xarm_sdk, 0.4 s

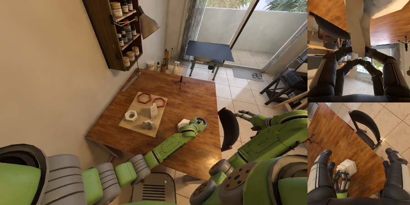R 399 -520 326, 44 -15 -88, -81 -48 -33, 126, tips 18 -74 147, 18 74 147, -18 74 147, -18 -74 147. L 483 -332 190, 58 -63 -52, 74 67 1, 19, tips 19 18 145, 18 -17 146, -18 -4 146, -18 4 146. Base. Camera 109 -1 862, 63 2 -78, 4 -100 0
right.set_servo_cartesian([399.2, -519.6, 326.4, -159.7, -19.6, -66.5])
right.set_gripper_position(850)
right.move_thumb(18.4, -73.9, 146.7)
right.move_index(18.4, 73.7, 146.7)
right.move_middle(-18.4, 73.7, 146.7)
right.move_ring(-18.4, -73.7, 146.7)
left.set_servo_cartesian([482.8, -332.5, 190.2, 179.0, 58.9, 131.3])
left.set_gripper_position(128)
left.move_thumb(18.6, 17.5, 145.3)
left.move_index(18.4, -17.5, 145.7)
left.move_middle(-18.4, -4.5, 145.6)
left.move_ring(-18.4, 4.5, 145.7)
base.move(0.0, 0.0, 0.0)

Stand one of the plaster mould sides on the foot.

right.set_servo_cartesian([398.8, -519.5, 326.6, -159.7, -19.7, -66.5])
right.move_index(18.4, 73.6, 146.7)
right.move_middle(-18.4, 73.6, 146.7)
left.set_servo_cartesian([486.7, -319.2, 178.5, 178.9, 59.5, 130.6])
left.set_gripper_position(29)
left.move_thumb(18.4, -12.6, 127.5)
left.move_index(18.4, 25.9, 116.4)
left.move_middle(-18.4, 37.5, 110.6)
left.move_ring(-18.4, -37.5, 110.7)
base.move(0.1, 0.0, 0.0)
